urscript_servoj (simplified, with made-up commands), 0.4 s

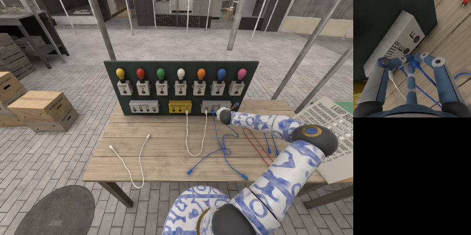R joints 59 64 64 108 43 -45 76, 687 -160 137, 77 -23 -60, -64 -21 -74, 12, tips 0 -12 145, 13 6 147, -15 6 146. Torso joints 568. Base. Head 0 46. Camera 21 151 774, 70 0 -72, 0 -100 0
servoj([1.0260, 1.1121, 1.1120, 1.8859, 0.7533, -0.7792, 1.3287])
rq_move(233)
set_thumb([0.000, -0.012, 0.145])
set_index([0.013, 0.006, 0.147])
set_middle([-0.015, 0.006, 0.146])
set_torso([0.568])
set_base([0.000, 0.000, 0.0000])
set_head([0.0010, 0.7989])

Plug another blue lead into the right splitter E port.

servoj([1.0373, 1.2498, 1.1563, 1.8922, 0.6770, -0.8809, 1.2764])
rq_move(255)
set_thumb([0.000, -0.011, 0.144])
set_index([0.007, 0.005, 0.144])
set_middle([-0.009, 0.005, 0.144])
set_torso([0.570])
